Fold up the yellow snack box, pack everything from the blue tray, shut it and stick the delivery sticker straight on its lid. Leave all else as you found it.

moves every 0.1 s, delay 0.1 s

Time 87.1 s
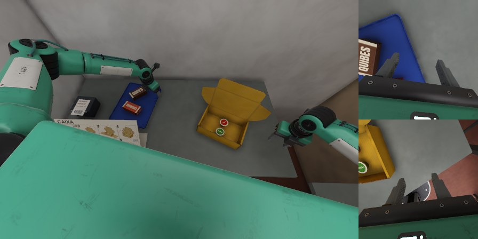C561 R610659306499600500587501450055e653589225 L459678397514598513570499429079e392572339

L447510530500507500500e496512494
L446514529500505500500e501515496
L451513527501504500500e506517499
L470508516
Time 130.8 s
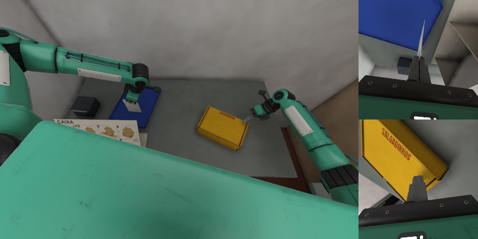C561 R589681345448585489581553526000e625618259 L439653360456589510488505401000e381561333

L562502485515505495500
L563502485515505495500e551514524
L563502486515505495500
L563503486514505495500
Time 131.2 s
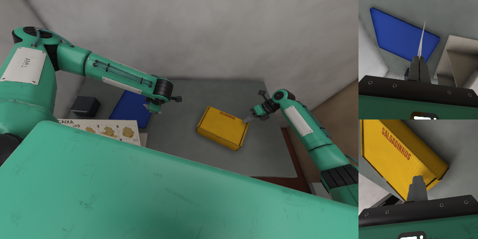C561 R589681345448585489581553526000e625618259 L466654354464587533482528406000e399567344

L563503486514505495500
L563502485515505495500e565520510
L563502485515505495500e568517506
L563502485515505495500
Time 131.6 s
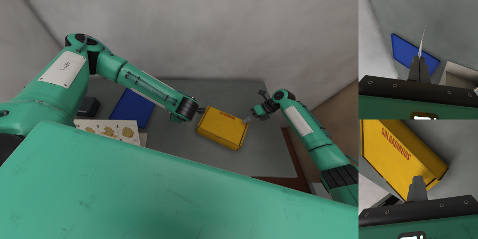C561 R589681345448585489581553526000e624618259 L493655348473580553478548415000e424575350

L563502486515505495500
L562503485515505495500
L562503486515505495500e566516485
L562504485515505495500e565513481
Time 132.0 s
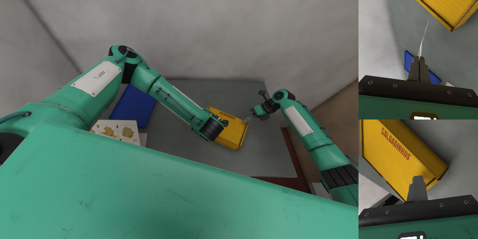C561 R589681345448585489581553526000e624618259 L520657342482568571477567429000e452583348

L562503486515505495500e562514476
R499499499 L561504485515505495500e559514472
L560506486515505495500e556513468
L553516488515505495500e548519464
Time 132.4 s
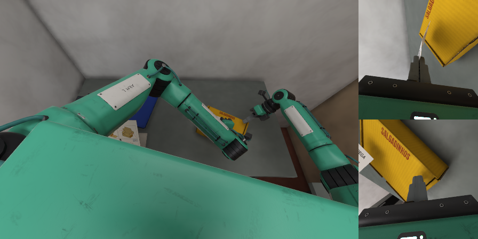C561 R589681345448585489581553526000e624618259 L546659337491552585478582448000e478589338

L543523491514505496500e533530463
L523517495509504498500e514525476
L506507498503502499500
hold
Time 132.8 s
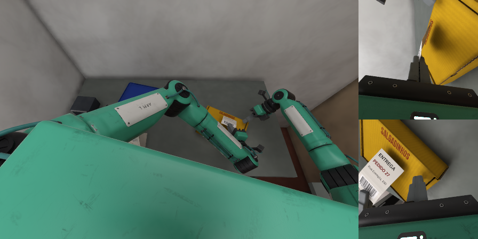C561 R589681345448585489581553526000e623619259 L562666333498537593480591463000e493599324

hold
hold
hold
L498499499
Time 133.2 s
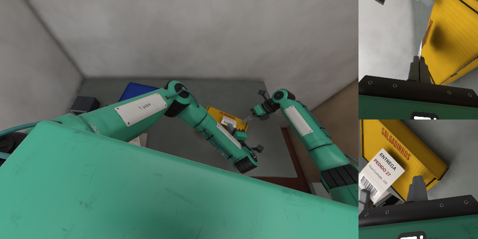C561 R589681345448585489581553526000e624618259 L562666333499538593480591463000e493599324

L496499499
hold
hold
hold
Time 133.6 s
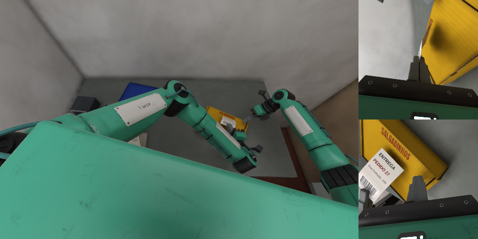C561 R589681345448585489581553526000e624618259 L561666333499538593480591463000e493599324

R486496501 L500510500506500496500e497518489
R472494504 L499522500511500494500e494535479
R464494505 L496526497509500496500e492537477
R465495506 L496521495e491529482
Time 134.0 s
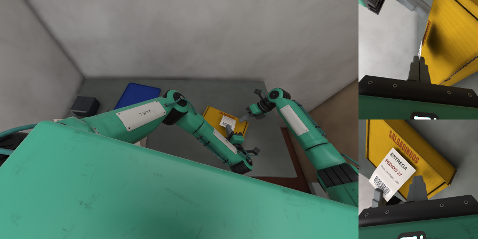C561 R581680346448585489581553526000e622619260 L561672334500529596484595472000e491606320

R467500507 L496517495e491523486
R470506508 L497515495e491520487
R481510505 L497511497e493515490
R493512502 L498506498e495510493
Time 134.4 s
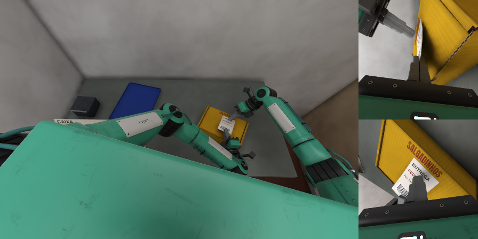C561 R569681350448585489581553526000e617622265 L560680332500527596485595473000e488617314

R499512499
R500509499 L499500499500500499514
R500506499 L499499499
hold
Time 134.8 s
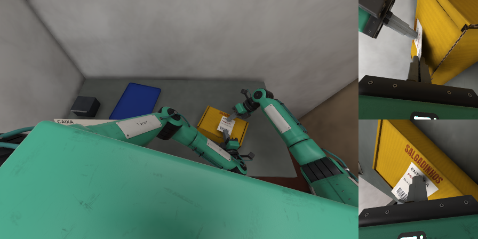C561 R568684350448585489581553526000e614623266 L560681332501527596486595473012e486620312

hold
L499499498
L499496491e498505496
L499494482e495511491
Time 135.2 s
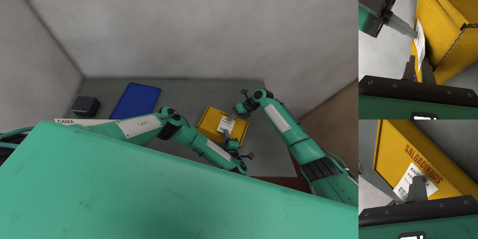C561 R569685350448584489581553526000e614623266 L560681331501527596486595473014e486620312

L499493476e494514488
L499493477e495513488
L499495486e497508492
Le499503497
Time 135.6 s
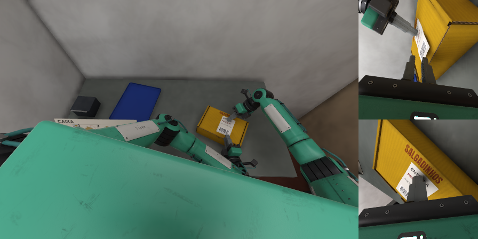C561 R569684351448584489581553526000e614623267 L560678322501528596486595473014e484625308

L499499500
hold
R499504498 L499497503499501500500
R500496497 L497488517493504501500
R504487496 L497479533485508501500
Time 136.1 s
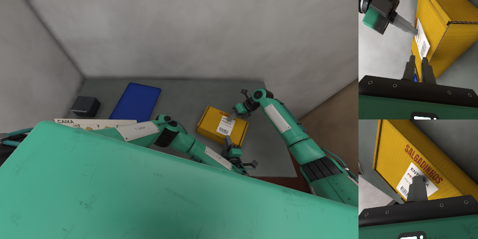C561 R569684351448584489581553526000e614623267 L560678322501528596485595472014e483625308

R520486493 L504483543478512502500
R537491491 L513494545473515502500e471473541
R546501489 L520503544471516502500e478473533
R543509489 L523507543472516501500e484476526
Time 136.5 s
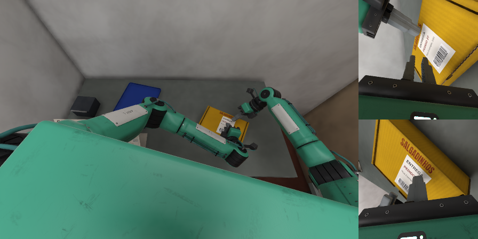C561 R577680348448585489581553526000e620621262 L562672338514555582476582449014e472616324

R525514493 L520515538476514501500
R508515497 L515521531481511500500
R499509500 L507520517489506500500
L502516506
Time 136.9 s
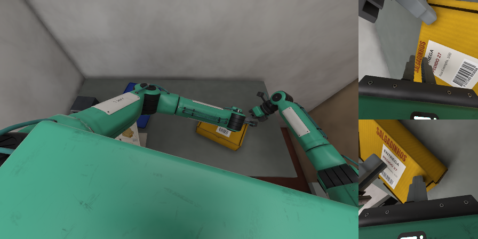C561 R589684345447584489580553526000e622620260 L571678354526580554463560429014e467609332

L500510499
hold
hold
hold
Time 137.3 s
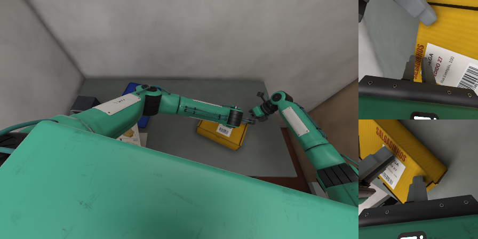C561 R589685346447584489580554526000e622620261 L572682356527582551461558428014e468610332

L499500501
hold
L499503501
L499505499
L495505492
L491504484
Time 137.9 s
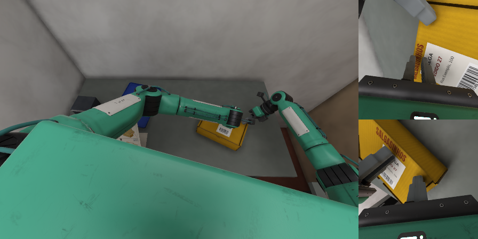C561 R589685346447584489580554526000e623620261 L572683356527581551462558428013e469610332

L487505477
L487505475
L487505476
R499507500 L487505476
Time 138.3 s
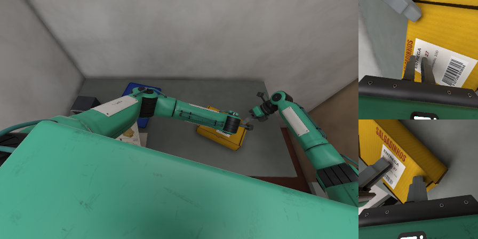C561 R589685346447584489580554526000e623620261 L568683349528581552462559429013e465612331

L487505476
L487505475
L487505476
L487505477
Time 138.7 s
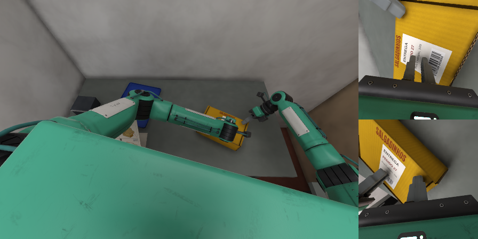C561 R589685346447584489580554526000e623620261 L563683340528581552462559429013e461615330

L491505484
hold
hold
hold
R499486499501500499520 L495483496498500501513
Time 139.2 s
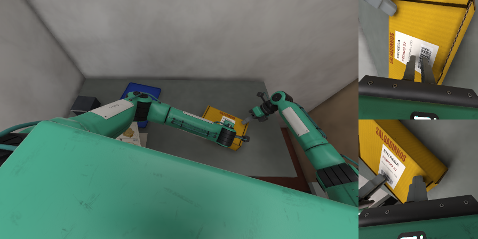C561 R589685346447584489580554526000e623620261 L561683336528581552462559429013e459617329

R500466498501500499540 L491462498498500501524e491484514
R504451493 L481453506e480478520
R508450486500500499535 L468460509500501500512e469479519
R511452481 L459467513500500500500e460481517
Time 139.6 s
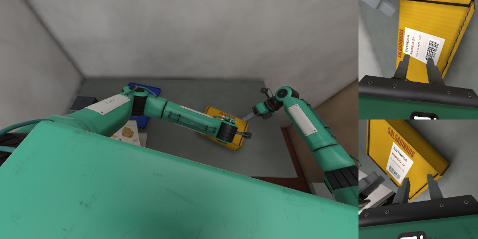C561 R590673344448585489581553526040e626617257 L557671335527582551462558428037e454611333

R511456482 L457470515500500500511
R507474488 L457472516
R502490496 L460474514
L475484509
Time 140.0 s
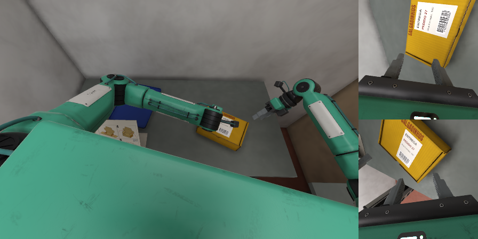C561 R595657338449585489581552526060e635611251 L540658342528582551461558428060e436604340

L490494503
hold
R500500498 L500500499
hold
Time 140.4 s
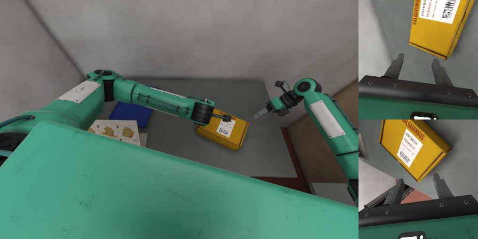C561 R595657337448585489581553526060e635611251 L534654344528582550461557428060e430601341

hold
R497499499
R497499499
hold
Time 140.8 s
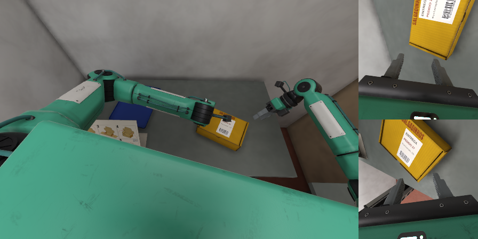C561 R595657337448585489581553526060e635611251 L534654344527582551461557428060e430601341

hold
hold
hold
hold
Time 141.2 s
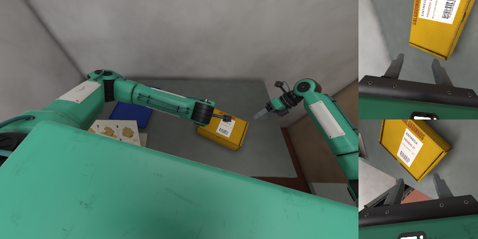C561 R594657337448585489581553526060e635611251 L534654344527582551461557428060e430601341

hold
hold
hold
hold
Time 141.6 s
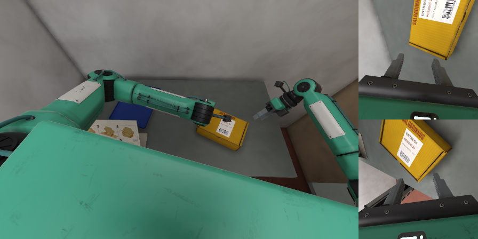C561 R594657337448585489581553526060e635611251 L534654344527582551461557428060e430601341

done
